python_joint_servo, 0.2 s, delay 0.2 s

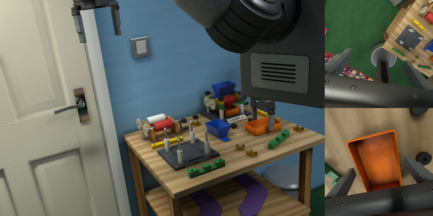R joints 75 53 -124 100 -46 -16 -111, 403 -405 33, 0 0 -100, 91 -42 0, 106. L joints 137 18 -130 88 -71 45 151, 556 226 518, 0 0 -100, 0 -100 0, 110. Torso joints 875. Base. Camera -236 743 611, 70 -63 -34, -70 -71 -12
right.servo_j([1.310, 0.921, -2.158, 1.743, -0.803, -0.276, -1.944])
right.gripper.move(0.106)
left.servo_j([2.386, 0.318, -2.263, 1.529, -1.237, 0.778, 2.640])
left.gripper.move(0.110)
torso.move(0.875)
base.move(0.000, 0.000, 0.000)

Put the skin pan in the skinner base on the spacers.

right.servo_j([1.308, 0.920, -2.158, 1.740, -0.800, -0.276, -1.946])
right.gripper.move(0.079)
